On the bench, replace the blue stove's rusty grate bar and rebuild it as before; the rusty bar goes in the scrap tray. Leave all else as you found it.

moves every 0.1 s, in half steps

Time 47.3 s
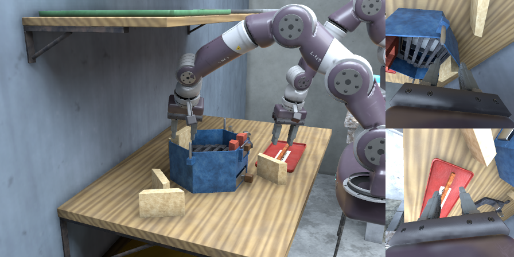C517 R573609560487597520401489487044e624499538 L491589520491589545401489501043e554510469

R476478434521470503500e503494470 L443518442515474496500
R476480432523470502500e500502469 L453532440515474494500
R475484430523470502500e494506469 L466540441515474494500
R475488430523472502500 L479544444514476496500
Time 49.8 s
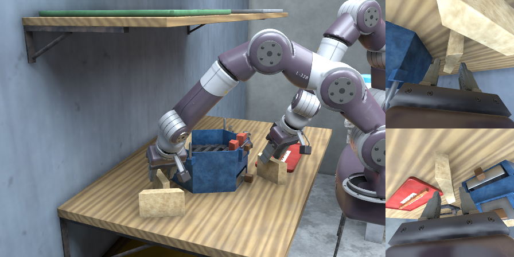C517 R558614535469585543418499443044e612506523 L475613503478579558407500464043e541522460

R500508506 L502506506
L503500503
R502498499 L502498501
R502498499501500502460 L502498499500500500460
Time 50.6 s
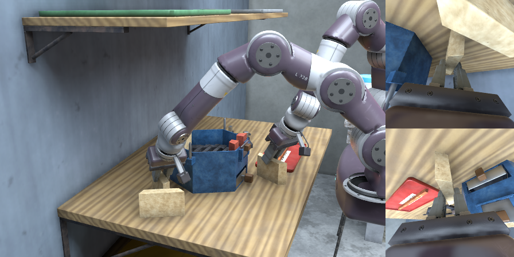C517 R558614535469585543418499443022e611507523 L475614503478579558407500464022e540523461

R502486501500500500490 L502486501
R503472503 L502476501
R499450513 L503462503501498502500
R495434526 L505450505501496502500
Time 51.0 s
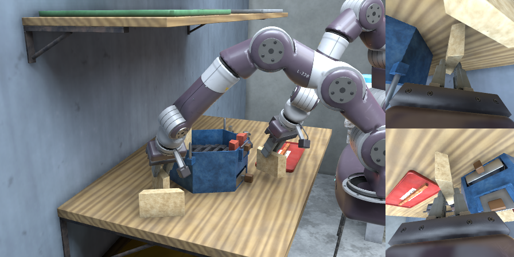C517 R557609536469585543418499443022e615504525 L475610504477579558407500464022e542521461

R489426544 L507436517501492502500
R479422555 L510428530500486500500
R470422558 L513422542500482500500
R458420554 L515416548500480500500
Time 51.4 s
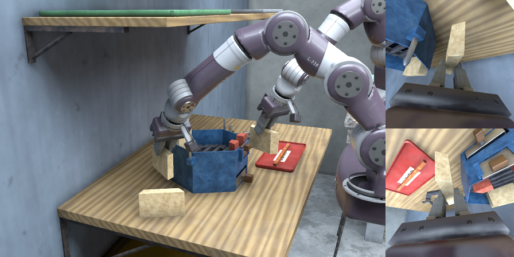C517 R552592548469585543418499443022e622498531 L477594510471579554412499453022e550513463

R446426547 L525416547500482500500
R435436538 L535422545502484501500
R431452522 L542440541502488501500
R436470509 L545462536500492500500
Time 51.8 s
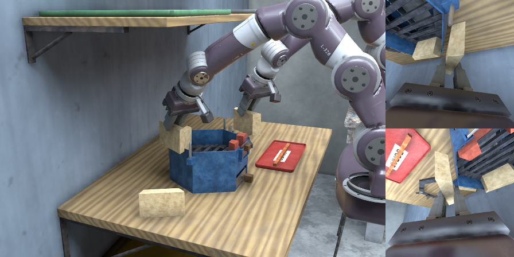C517 R538580555470585543418500443022e618498533 L484580520465578551417499444022e561505466

R448486499 L538480527500494500500
R465494493 L528490520
R483498492 L517494508502498499500
L509496502
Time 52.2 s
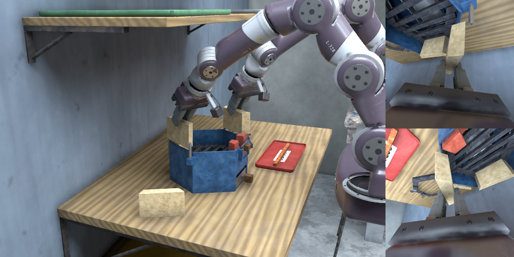C517 R531580554469585543418499443022e612500533 L488579523463578550419500442022e566502467

R502498499 L504496499500500500500
hold
hold
R494496493 L511498503
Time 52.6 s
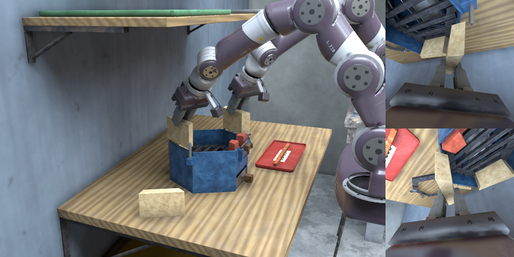C517 R531580555469585543418499443022e611500533 L489579523464578550419500442022e566502467

R489496488499500502500 L519498508
R489498488 L519498508
R492502492501498502500 L514500507499500498500
R497506495 L509506504
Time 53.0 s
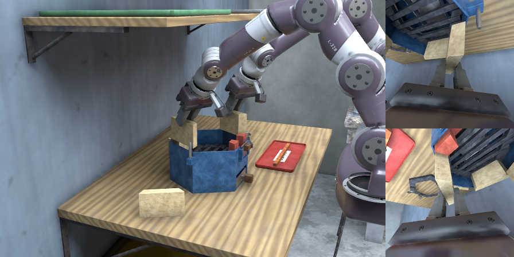C517 R528581553468584543418498442022e609501532 L492580525464579550419500442022e567502468

R499512498 L504512501
R502522499 L504522499
R504532499 L504532499
R506540498 L502540499
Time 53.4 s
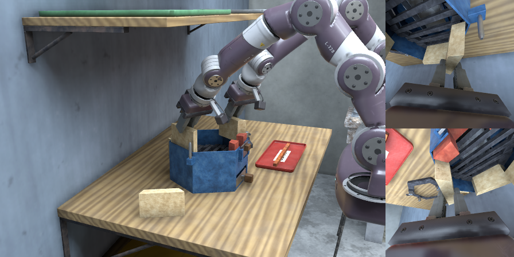C517 R528587552468584543418498442022e607502532 L492586525464579550419500442022e565503469

R508544498 L501542498
R506536500 L499536498
R506528500 L499528498
R506518498 L502518499
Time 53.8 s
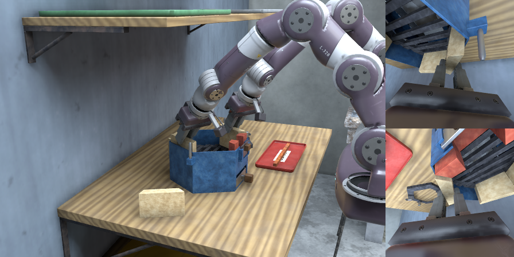C517 R529595553468584543419498442022e604505532 L491594525464579550419500442022e562507470

R506510498 L504510499
R504502499
hold
L504500499500500500500
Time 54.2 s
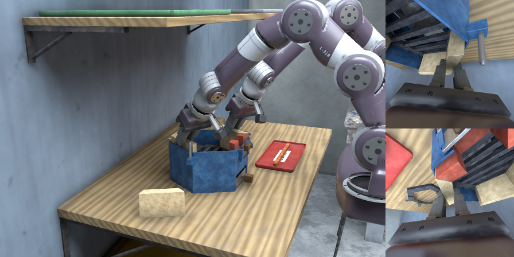C517 R529595552468585543419498442022e603505532 L491595525464579550419500442022e561507471

hold
hold
R502502501500500500518 L502502499500500500518
hold
hold
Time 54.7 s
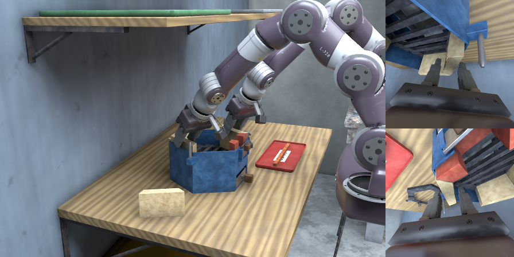C517 R529596552468585543418498442040e603506532 L491595525464579550419500442040e561508471

R502498499 L502496501
R503496497 L504494499
R507486494 L507488494
R512474489 L512480489
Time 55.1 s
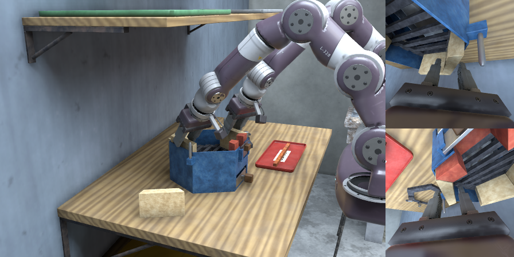C517 R529595552468585543418498442040e604505531 L491594525464579550419500441040e562507470

R513470486 L512474484
R512470489500496500500 L512474484500498500500
R500466500500488500500 L509478485499492498500
R487462514501480502500 L507480486499488498500
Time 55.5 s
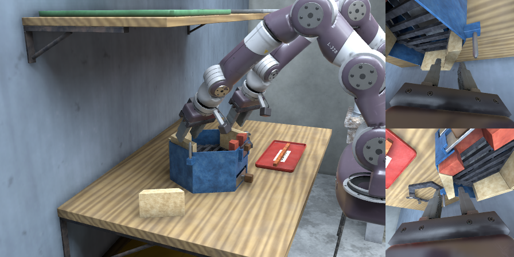C517 R531589550466584541421498439040e608502531 L493589522463579550420501440040e566504468

R471460532501474502500 L502480483498482499500
R463464547501470502500 L496478478498478499500
R458472552502468501500 L489478474499474498500
R458484552503468503500 L484482471499474496500
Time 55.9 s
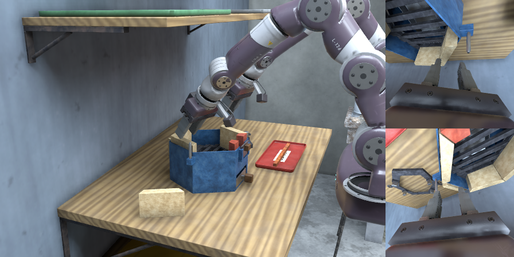C517 R524582557458584535433498426040e609501536 L493586518458580544429501430040e569501466

R460494546501468504500 L480488470497474497500
R466502542501468504504 L475492467497472497504
R470512537503470503500 L472494464499470496500
R474514534503474503500 L471500460499468496500
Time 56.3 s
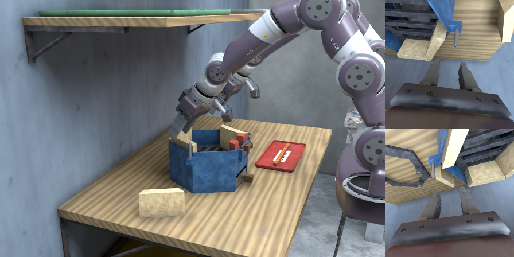C517 R515582568449583524454498411044e605502542 L487584510452581533446502416044e568500466

R475516529503476503500 L477506459498468499500
R476518527501476504500 L482512455498466499500
R478522525501476504500 L487518452499466496500
R478522526503478503500 L490524447499466496500
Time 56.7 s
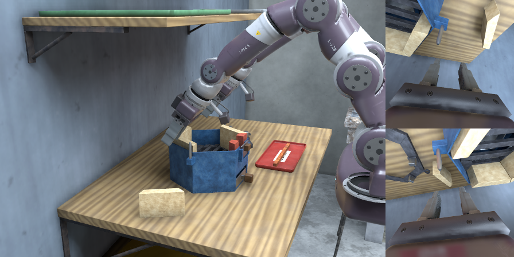C517 R509587574444581515471498404044e600506547 L482586501448583520468502405044e566501466

R478524525503478503500 L495532443497466497500
R476526525501476504500 L499538440497466497500
R472534526501476504500 L502544437497468497500
R470540527503474503500 L503546439499470496500
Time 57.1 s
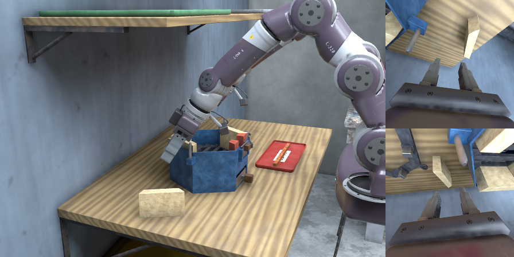C517 R504593580441580507487498401044e595512554 L481595489447585506491501400044e563503465

R467548525502472501500 L504546445499474496500
R469550525502474501500 L504540453498478499500
R475542517501480504500 L506528467498484499500
R486532510501484504500 L505516478499488498500
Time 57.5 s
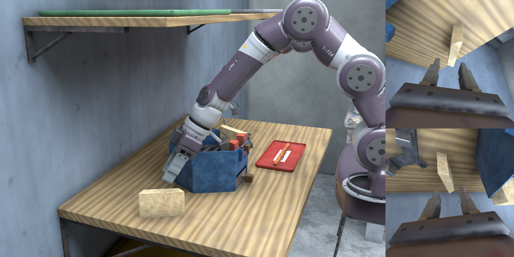C517 R498602585440580498503500400044e587523561 L481603480448586497506501400044e560507464

R495516503 L503506489
hold
hold
hold
hold
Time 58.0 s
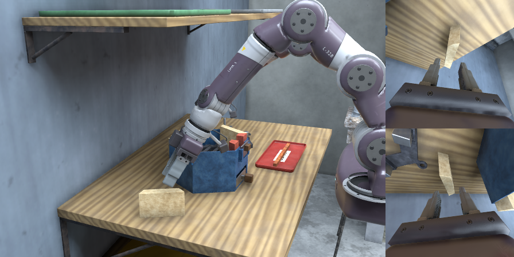C517 R496606586439579495508500400044e586525562 L482605478449586496510501400044e559507464

hold
hold
R501498498 L503498497
hold
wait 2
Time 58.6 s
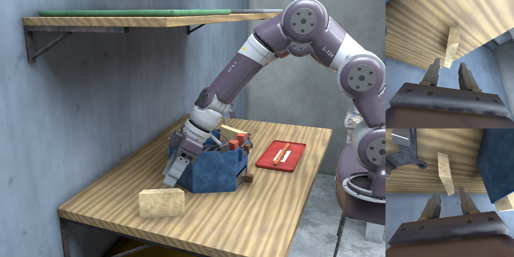C517 R496606585439579495508500400044e586525562 L482605477449586496510501400044e559507464

R494508500499500498500 L494510500
R482518501 L484524500
R473528499 L477536500
R472532497 L477538500
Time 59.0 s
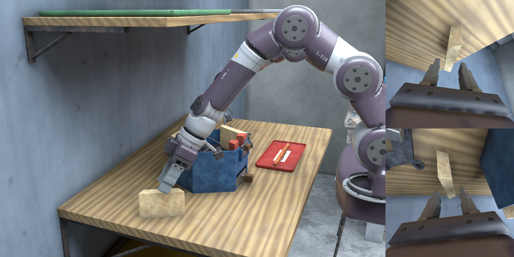C517 R492610585440580495508500400044e583530563 L478610477449586495510500400044e555511465

R481526497 L483530498500500500500
R489516497 L491516498
L498506499
hold
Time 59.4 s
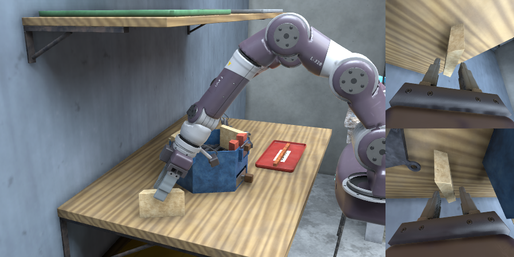C517 R489614585440580495508500400044e580534563 L476614477449586495510501401044e552514466

R502498499
R500498500500500500460 L502498499500500500460
R500498500500498500460 L502498499500500500460
R502498499500500500467e499506502 L502498499500500500464e493496504
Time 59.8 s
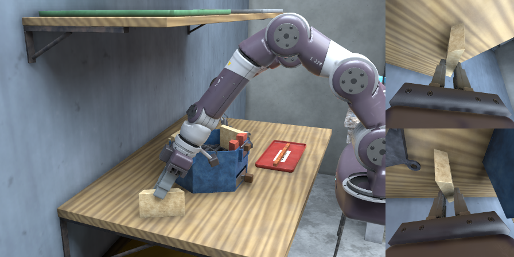C517 R489614585440580494509500400022e580534563 L476614477449586495510501401022e551514466

R504498501500500500500 Le493496504
L502496499
R504490499 L504486499
R504478499 L506470500
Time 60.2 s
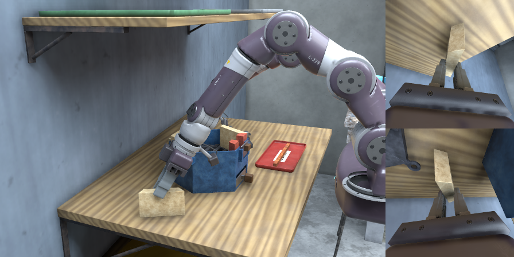C517 R489613585440580494509499400022e580534563 L476613477450586495510500401022e551513466

R506460498 L517448508
R512446497 L533434516
R522434490 L555428527
R533426483501500502500 L571432535
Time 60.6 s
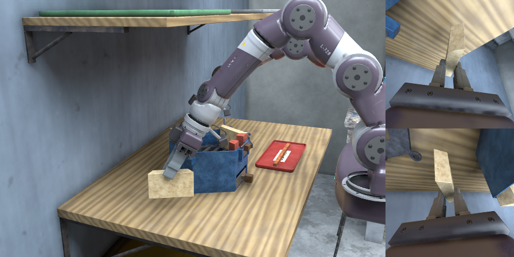C517 R492602584440580495508500400022e583527561 L484600481449586495510501401022e560505465

R537426476 L581436539
R537428469501500502500 L583442542
R538430463 L583444547
R537432459 L579446549
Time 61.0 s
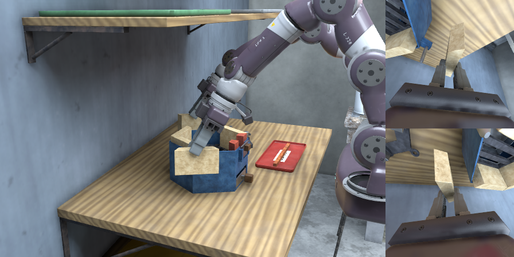C517 R499588577439579495508500400022e592515556 L500588490449586495510500401022e576497465

R534442458 L569450558
R534454456 L559454567
R528472456 L539466568
R524482457 L523478564
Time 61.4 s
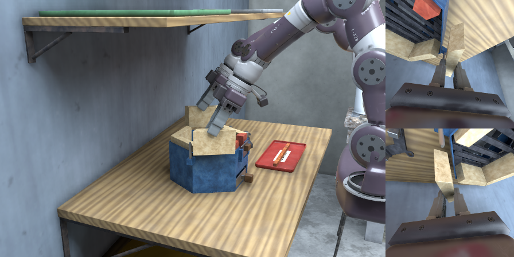C517 R505580568439579495508500400022e600507550 L511580504450586495510500401022e584495466

R518490464 L509488551
R512492474 L501494537
R507494486 L501496518
R505496495
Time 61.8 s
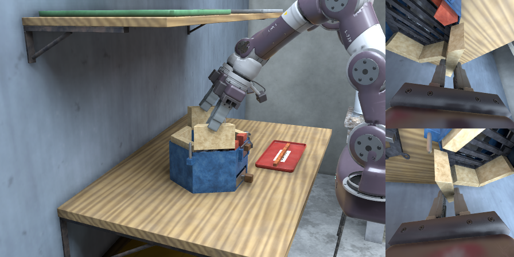C517 R507579564439579495508500400022e603505547 L511580511450586495510501401022e583496470

hold
hold
R503496489e505510495 L502498508e501516502
R503496481499500502500 L502498514
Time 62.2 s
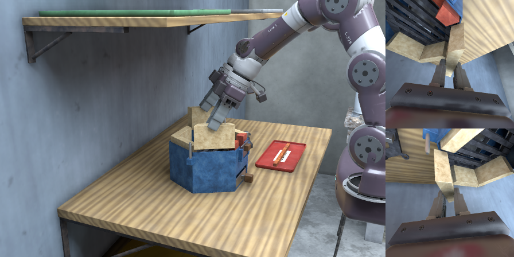C517 R507579563439579495508500400022e604506547 L511580511450586496510501401022e583497470

R503498479 L502500514501502502500
R502498485 L501498512501502502500
R502508491 L502508506
R501512496 L502512501
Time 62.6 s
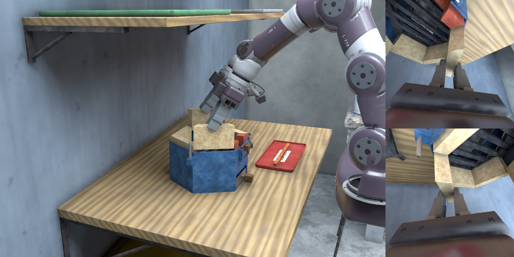C517 R507580560438579495508500400022e604506546 L511581514449586496509501400022e582499471

R501522498 L504522499
R504532499 L504532499
R504540499 L503540497
R502542501 L503544495
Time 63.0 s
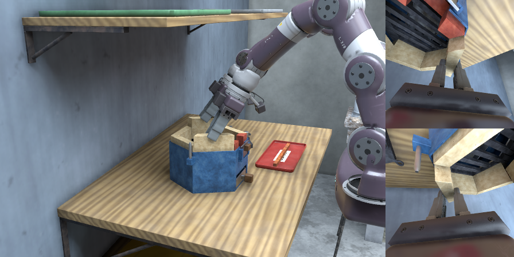C517 R507588560438579494508500400022e602508546 L511589514449586496509501400022e580500474

R502536501 L503536495
R502528501 L503528495
R504518501 L505518497
R504510499 L503510497
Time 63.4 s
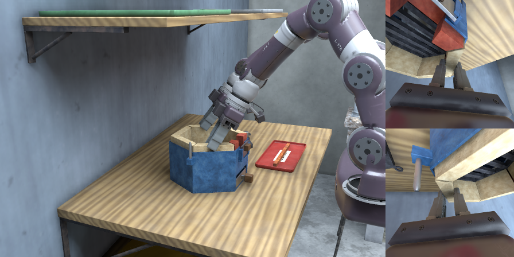C517 R507594560438579495508500400022e599511547 L511595513449586496509501400022e578502476

R504502499
hold
hold
R501500498500500500518 L501504498500500500518
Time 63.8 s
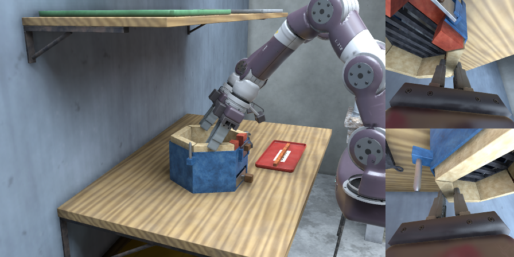C517 R507594560439579495508500400023e599512547 L511595513449586496509501400022e577503476

R503496497 L504502499
R510486499 L510492499
R519474501 L517474502
R531460506 L526460505501502502500
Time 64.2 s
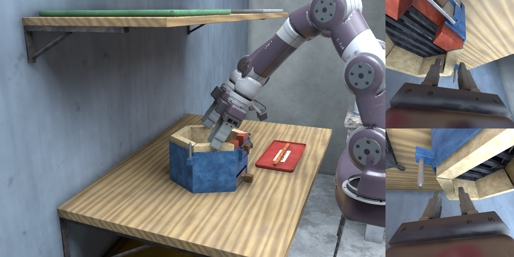C517 R509591561438579495509500400040e601510547 L513592514449586496509501400040e579502475

R539452516500502500500 L533452516501504502500
R544450542500506500500 L538454542501506502500
R544458567500508500500 L541464570499510502500
R544474588498512501500 L542476590499514504500
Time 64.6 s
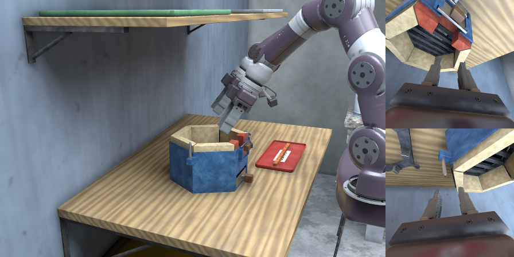C517 R517582568438578497505500400040e610505548 L520584522447585498505501400040e584500475

R544492596499514502500 L542486598502514506500
R544512596501518502500 L543496600502516506500
R545526594502520501512 L543502600502516506512
R544538590502522501500 L543512600502518506500
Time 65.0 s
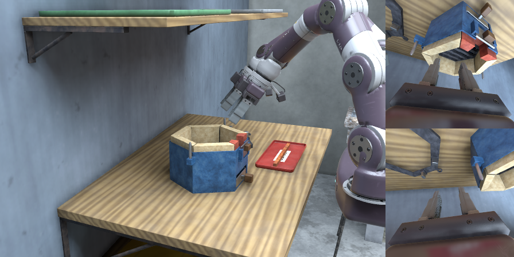C517 R528585591437577505492499400052e614505553 L530583546444583505493501400052e586503485

R542546588502522501500 L541520599502518506500
R540550589501522502500 L535530600502518506500
R540550589501522502500 L524538599504520507500
R542550588502520501500 L511550596504520507500
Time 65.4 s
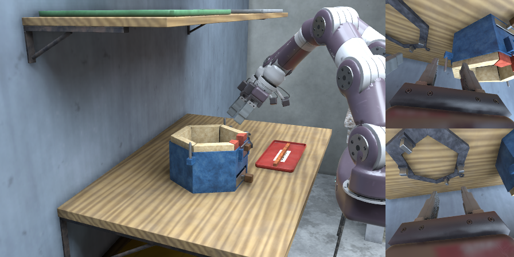C517 R535594607437576513478499402052e614511561 L536589565441580512481501402052e587512498

R543548586502520501500 L502558593502520508500
R543550584502520501500 L488564588502522508500
R542550582502520501500 L478568580502522508500
R540548574502518501500 L470566568503520505500
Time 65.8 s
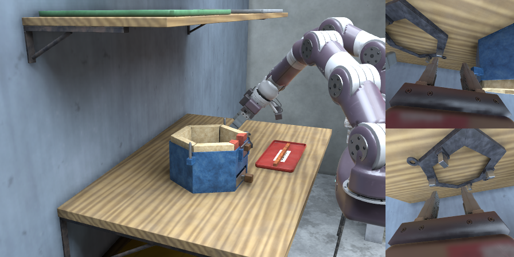C517 R545606628438575523464499407052e614519569 L533604585440577521466499406052e585526512

R535542563501516502500 L469558556503516505500
R527530547501512502500 L475544540503512505500
R518520530 L481528524503508503500
R510508514502504499500 L488514509
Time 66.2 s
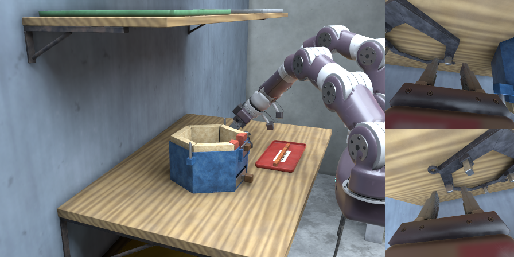C517 R549612636439575527458499409052e615525575 L529612593440575526460499408052e582537518

hold
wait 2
R501498498
hold
hold
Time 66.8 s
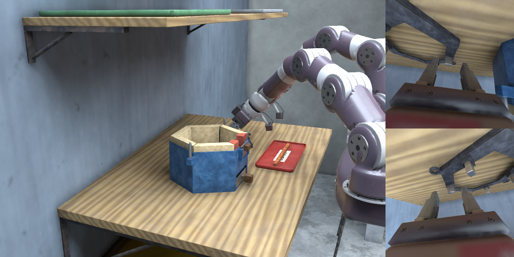C517 R550613637440575528457499410052e615525576 L528613594440575527459500409052e581538519

R501496496 L500496494
hold
hold
hold
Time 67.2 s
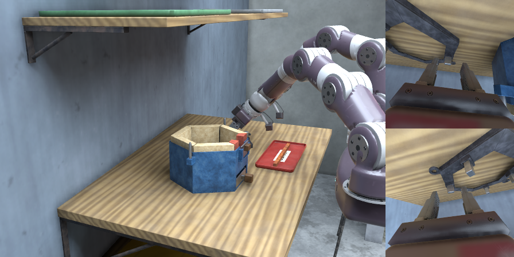C517 R550613637440575528457500410052e615525575 L528613593440575527459500409052e581538518

R492506502 L492506502501502502500
R485516504 L485516506
R475526509502500501500 L476526510
R470530512 L470530512502500501500
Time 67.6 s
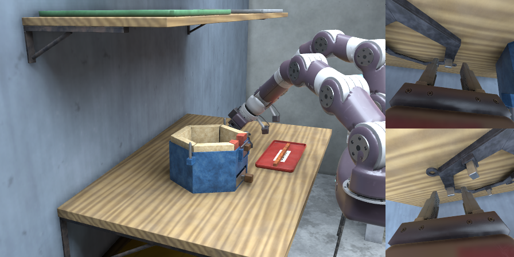C517 R546617639440574529457500410052e612529577 L524617595439575527458499409052e580542520

R470532512 L470532512
R472530512 L474532511
R474528511 L475530509
R475526509 L477526508
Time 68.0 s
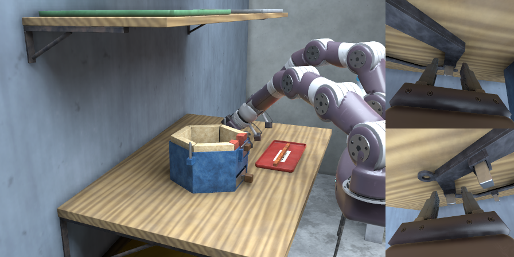C517 R540624642440574529457500410052e608536581 L518624598439574528458500409052e576551522

R483520505 L483518505
R490510503 L488510503
R496502501
L501500498
